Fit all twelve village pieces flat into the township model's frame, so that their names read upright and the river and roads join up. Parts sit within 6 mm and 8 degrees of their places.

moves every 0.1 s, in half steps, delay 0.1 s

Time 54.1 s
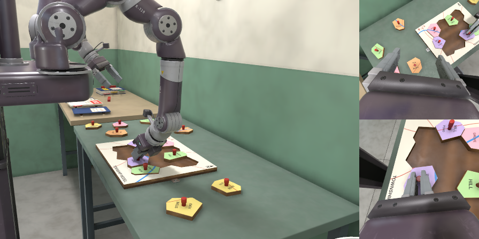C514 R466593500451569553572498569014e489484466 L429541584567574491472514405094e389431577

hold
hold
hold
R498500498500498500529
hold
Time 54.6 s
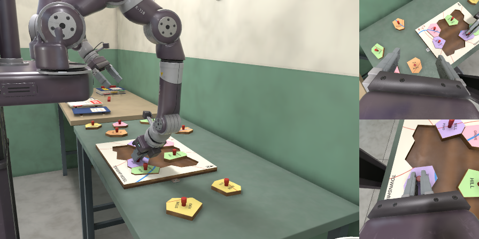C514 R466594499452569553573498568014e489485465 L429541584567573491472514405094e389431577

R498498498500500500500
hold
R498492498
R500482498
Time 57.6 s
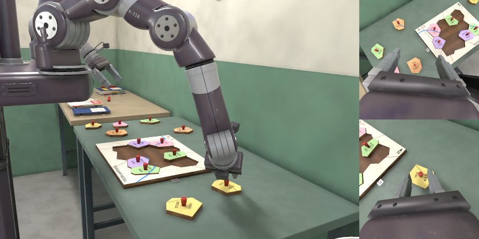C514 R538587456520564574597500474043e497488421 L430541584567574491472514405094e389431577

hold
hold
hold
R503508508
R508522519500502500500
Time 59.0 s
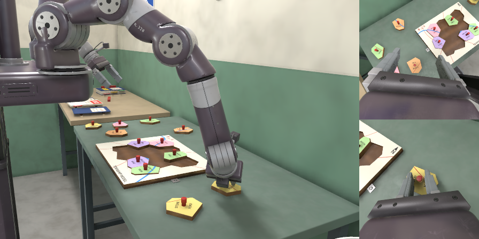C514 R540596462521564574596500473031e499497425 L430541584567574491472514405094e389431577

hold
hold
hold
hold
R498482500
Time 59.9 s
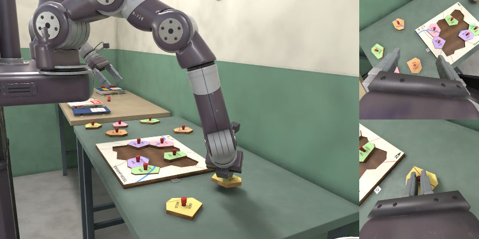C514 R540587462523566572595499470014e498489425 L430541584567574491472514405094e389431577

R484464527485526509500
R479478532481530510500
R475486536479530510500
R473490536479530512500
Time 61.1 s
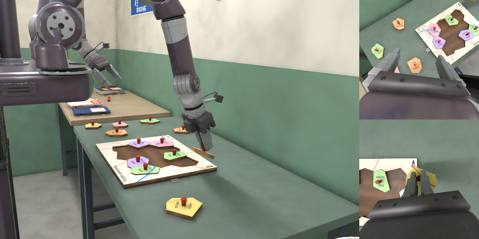C514 R526577483532592524560500420014e483460460 L430541584567574491472514405094e389431577

R471494538495530512500
R471496540495530508500
R471498540498530506500e456514524
R471498540500530502500e460516523 Le500500502
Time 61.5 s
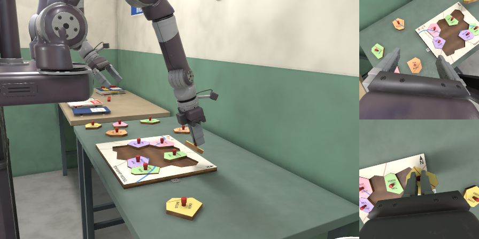C514 R519576493529595512538500408014e474461467 L430541584567574491472514405094e389431577

R473498540500530500500e462516521 Le500500504
R473500540502530496500e460520519 Le500500506
R473502540502530494500e462522519 Le500500506
R475502540503530490500
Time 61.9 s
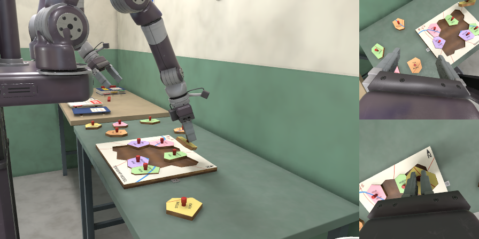C514 R513576502532594506517500401014e466464472 L429541584567574491472514405094e389431578

R475504540501530488500e466526525
R475504538501530486500e471526532 Le500500500
R475506538499532484500
R477506536497532482500e474532542
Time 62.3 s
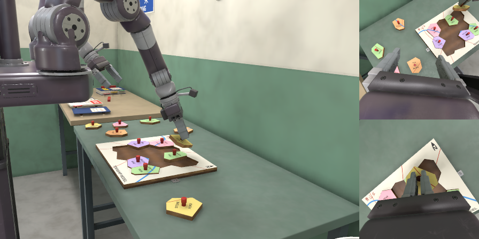C514 R508577511542591498495500400014e458470477 L429541584567574491472514405094e389431578

R477506536498530480500e478530550 Le500500500
R477506536496530478500
R477506536494530475500
R477508536494530475500
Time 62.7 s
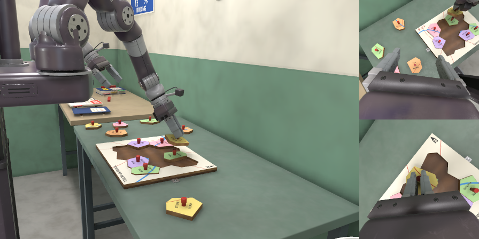C514 R503579519553583484472500404014e453477486 L429541584567574491472514405094e389431578

R477508536492530477500
R477510534490530479500
R477512532490530479500
R480522524491528483500
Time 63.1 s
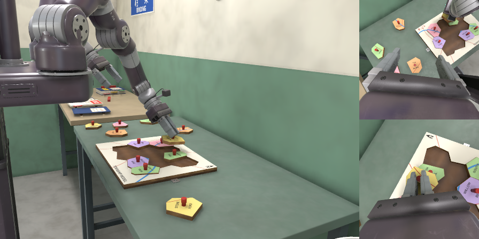C514 R499581527561572466452500413014e448490498 L429541584567574491472514405094e389431578

R483530515493524487500
R488532505495518492500
R494524500e502534520
R498512498500502500500e503510514 Le500502500
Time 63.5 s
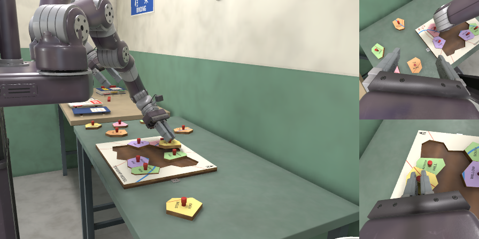C514 R495587531560565453438500422014e446506505 L429541584567574491472514405094e389431578

R500502498500500500500e501502508
R500498498
hold
hold
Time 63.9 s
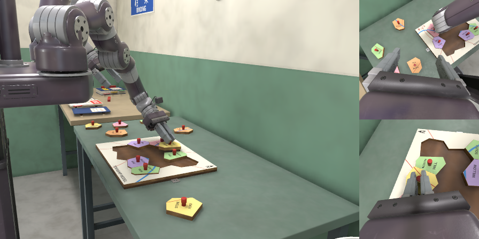C514 R495588531560564453438500422014e446507507 L429541584567573491472514405094e389431578

R498502498502502498500
R496508500502502494500
R496512500
R498516500
R500516500e502514506
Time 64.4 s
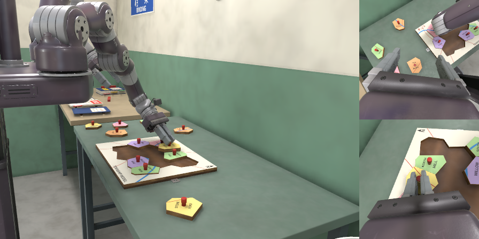C514 R495590531561563453437503422014e446509507 L429541584567573491472514405094e389431578

R500516500e503510510 Le500502500
R500510498
hold
hold
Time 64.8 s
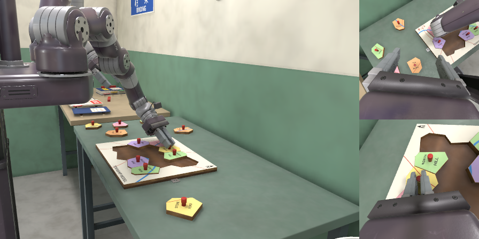C514 R495593531561563452437502422014e446511508 L429541584567573491472514405094e389431577

R500500498502502500529
hold
R500498498
hold
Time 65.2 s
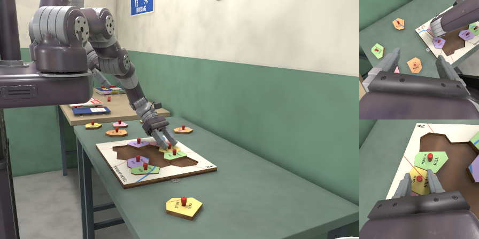C514 R495593531561563452437502423043e446512508 L429541584567573491472514405094e389431577

R498496498
R498486498
R498474496
R499466484500504500500
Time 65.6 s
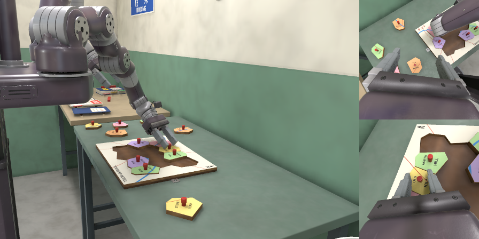C514 R495591531561564452437503423043e446510508 L429541584567573491472514405094e389431577

R502462470500510502500
R505470444502518502500
R509482420502522502500
R510492399502524504500
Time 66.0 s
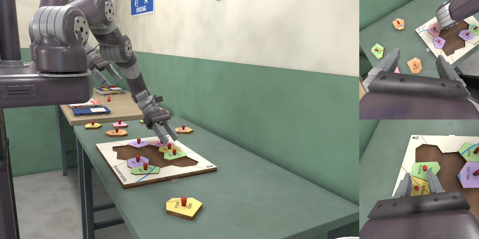C514 R496585523556565448430503428043e448501507 L429541584567573491472514405094e389431577

R512496385502526504500
R512498383502526504500
R512500381502526502500
R512498381502526502500
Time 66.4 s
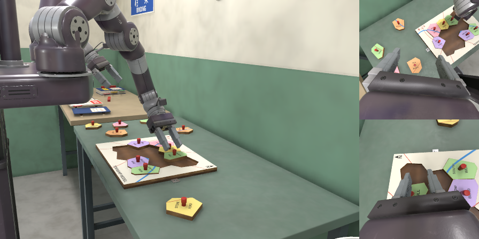C514 R499585501544568441419502442043e455491499 L429541584567573491472514405094e389431577

R512498381502526502500
R514498381502526502500
R514500381502526502500
R512500383502524502500
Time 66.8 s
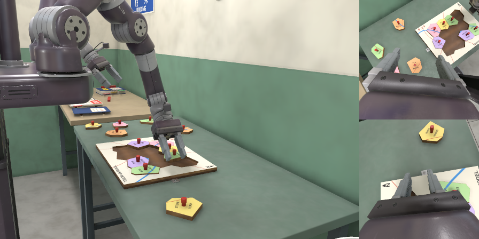C514 R502585476532570435409502457043e462485489 L429541584567573491472514405094e389431578

R512500385504524502500
R512500385504524502500
R511500387502524502500
R511504395502524500500
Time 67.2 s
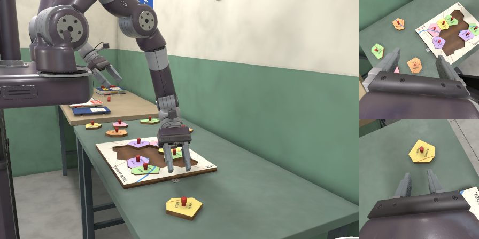C514 R505585452518572433403500474043e471481476 L429541584567573491472514405094e389431578

R509508410502524500500
R505510434502518500500
R503508460502512500500
R500504480
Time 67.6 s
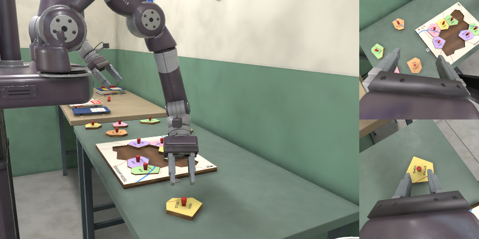C514 R506587436508574433401500489043e477481465 L430541584567573491472514405094e389431578

hold
R500498498
hold
hold
hold
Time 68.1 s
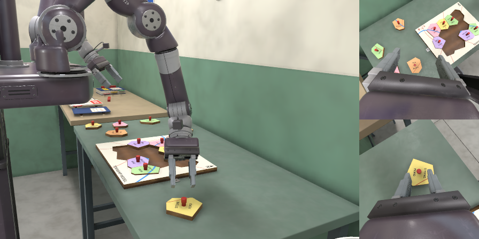C514 R507588434507574433401500490043e478482463 L430541584567574491472514405094e389431578

hold
R500500498
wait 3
R499508484
R500520470498500500500
R501528466
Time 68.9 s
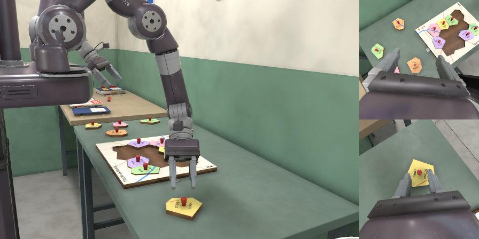C514 R507589432507574433401500490043e478482462 L429541584567573491472514405094e389431578

R502530472500500500488
R502522480
R499514490
R498506496
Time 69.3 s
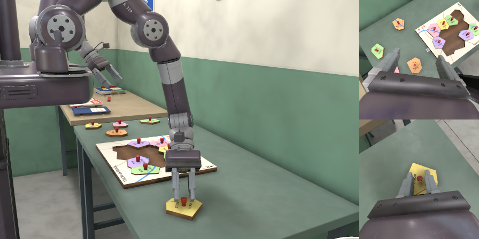C514 R508594428506573432400500490031e480488459 L430541584567574491472514405094e389431578

hold
hold
R498498498500498500470
hold
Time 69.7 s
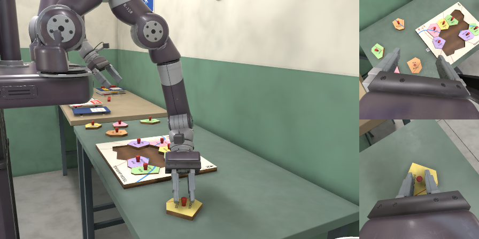C514 R508595427507573432400500490029e480489459 L430541584567574491472514405094e389431578

hold
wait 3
R500482498e490488497
R500462500e488468497 Le500502502
R500444504502492500500e490444501 Le500500498
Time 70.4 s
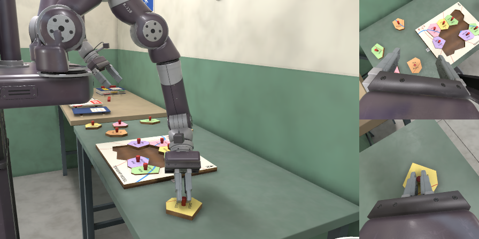C514 R508594427507573432401500489014e479488459 L430541584567574491472514405094e389431578

R499436510504480500500e488430503 Le500500494
R502448522508468503500e484432505 Le500500494
R501466534512458503500e479444506 Le500500494
R502482544516454505500
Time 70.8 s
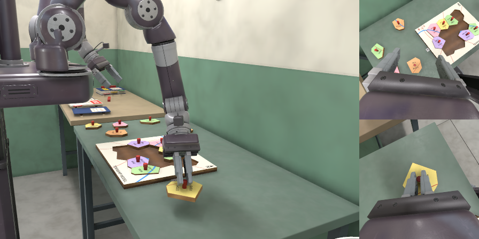C514 R508582430516575436403500476014e476474459 L429541584567573491472514405094e389431577

R500490550517454509500
R498492552517454511500
R496494554519452512500
R496494554517452513500
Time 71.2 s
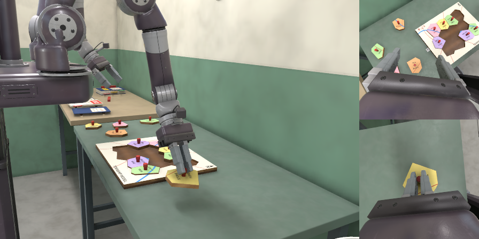C514 R508580441530583453417499445014e471466459 L430541584567573491472514405094e389431577

R494492552515452513500
R494492552515452515500
R492492551513454517500
R490492551511452517500
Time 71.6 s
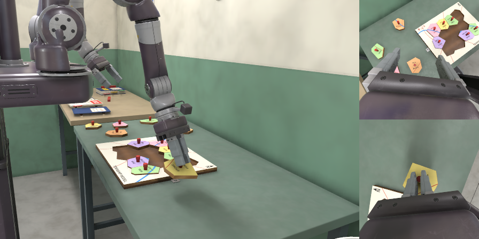C514 R507578450535589471437500422014e467461458 L429541584567573491472514405094e389431577

R488492549509452515500
R488494547509452515500
R486494547507452515500
R484494545503454514500
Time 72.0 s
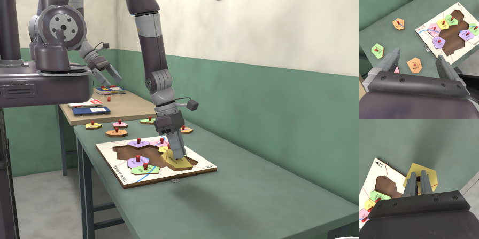C514 R505577463530595491472500404014e467457459 L429541584567573491472514405094e389431577

R484494545503454512500
R482496543501452510500
R481496541501452508500
R479496540502452506500
